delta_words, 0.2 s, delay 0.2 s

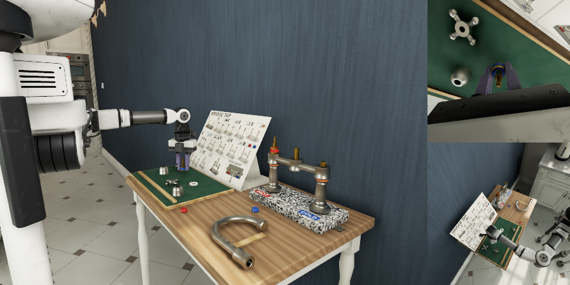R -135 328 1059, 0 100 0, 96 0 -26, 26. Base. Camera 372, 0 20 98, 100 1 0

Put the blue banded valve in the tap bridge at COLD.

R right 63 up 38 near 73 ccw 16 close 26 B500500500
